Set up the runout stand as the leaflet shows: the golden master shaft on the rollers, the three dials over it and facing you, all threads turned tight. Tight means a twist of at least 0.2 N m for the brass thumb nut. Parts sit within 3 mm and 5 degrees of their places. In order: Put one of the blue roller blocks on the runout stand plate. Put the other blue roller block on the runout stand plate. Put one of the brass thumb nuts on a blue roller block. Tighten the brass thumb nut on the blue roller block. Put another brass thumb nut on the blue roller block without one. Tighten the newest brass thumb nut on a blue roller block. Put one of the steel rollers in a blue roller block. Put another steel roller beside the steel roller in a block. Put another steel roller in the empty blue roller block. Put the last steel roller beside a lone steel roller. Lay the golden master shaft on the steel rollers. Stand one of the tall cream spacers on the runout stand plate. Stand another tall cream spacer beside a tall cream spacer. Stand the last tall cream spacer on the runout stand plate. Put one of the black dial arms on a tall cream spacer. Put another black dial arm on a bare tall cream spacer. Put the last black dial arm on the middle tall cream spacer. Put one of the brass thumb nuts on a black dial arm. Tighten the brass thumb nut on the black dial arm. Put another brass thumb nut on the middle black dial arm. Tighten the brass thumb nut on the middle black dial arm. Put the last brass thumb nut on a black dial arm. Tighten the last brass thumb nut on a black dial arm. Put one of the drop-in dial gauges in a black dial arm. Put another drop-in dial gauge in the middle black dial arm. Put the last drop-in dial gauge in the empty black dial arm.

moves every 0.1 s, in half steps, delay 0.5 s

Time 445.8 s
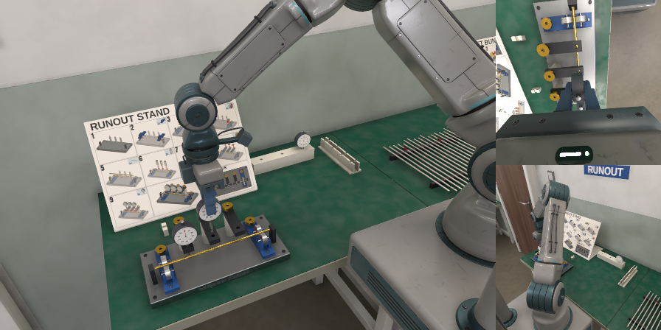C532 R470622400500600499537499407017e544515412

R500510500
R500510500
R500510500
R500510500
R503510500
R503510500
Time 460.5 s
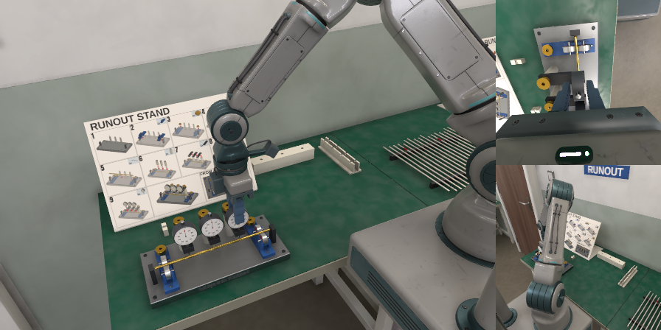C532 R484631405500600500538500407027e548513415

R503406500499500499500
R500426500
R500454500
R500480500
hold
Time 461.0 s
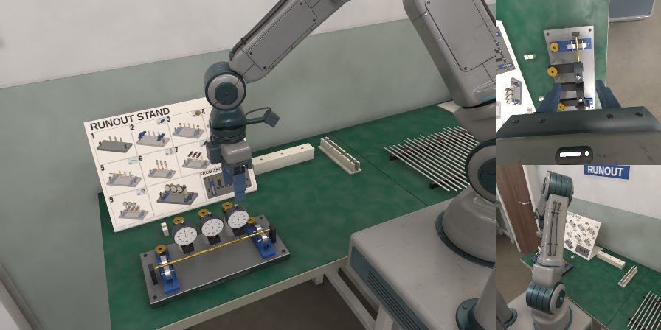C532 R484610405500600500537500407059e559504410

hold
hold
hold
hold
hold
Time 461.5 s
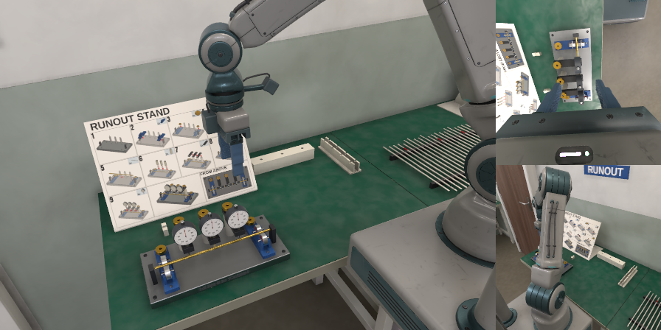C532 R484598405501600499537499407059e563501407

hold
hold
hold
hold
hold
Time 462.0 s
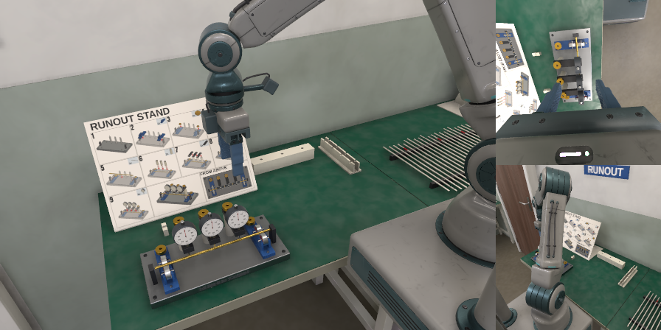C532 R484598405501600499537499407059e563501407

hold
hold
hold
hold
hold
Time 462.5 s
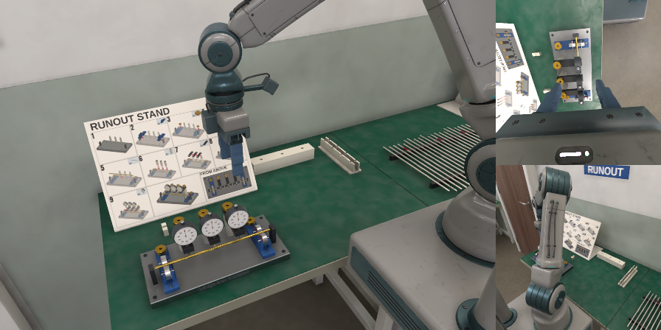C532 R484598405501600499537499407059e563501407

done
